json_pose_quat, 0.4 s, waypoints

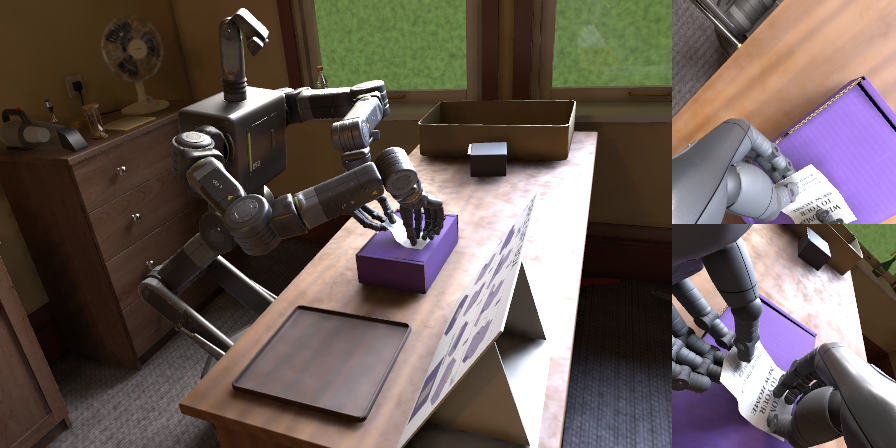R 584 -161 870, 0 -2 -100, 15 99 -2, 15, tips 15 31 125, 21 61 125, 4 62 125, -13 63 122, -27 65 109. L 509 -138 890, 72 -5 -69, 69 -5 72, 0, tips 15 -38 124, 21 -50 125, 4 -52 124, -12 -48 122, -28 -50 109. Base. Camera 932 -1201 1446, -42 80 -43, 90 41 -12
{"right": {"position": [0.584, -0.161, 0.870], "rotation": [0.001, 0.077, 0.997, -0.012], "gripper": 0.015, "thumb": [0.015, 0.031, 0.125], "index": [0.021, 0.061, 0.125], "middle": [0.004, 0.062, 0.125], "ring": [-0.013, 0.063, 0.122], "little": [-0.027, 0.065, 0.109]}, "left": {"position": [0.509, -0.138, 0.890], "rotation": [0.285, 0.672, 0.629, 0.267], "gripper": 0.000, "thumb": [0.015, -0.038, 0.124], "index": [0.021, -0.050, 0.125], "middle": [0.004, -0.052, 0.124], "ring": [-0.012, -0.048, 0.122], "little": [-0.028, -0.050, 0.109]}, "base": [0.000, 0.000, 0.000]}

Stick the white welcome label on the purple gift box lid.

{"right": {"position": [0.583, -0.162, 0.864], "rotation": [-0.001, 0.076, 0.997, -0.017], "gripper": 0.016, "thumb": [0.015, 0.032, 0.124], "index": [0.021, 0.063, 0.125], "middle": [0.005, 0.063, 0.125], "ring": [-0.013, 0.062, 0.122]}, "left": {"position": [0.510, -0.137, 0.896], "gripper": 0.020, "thumb": [0.015, -0.027, 0.124], "index": [0.021, -0.069, 0.125], "middle": [0.004, -0.064, 0.124], "ring": [-0.012, -0.066, 0.123], "little": [-0.027, -0.066, 0.109]}}
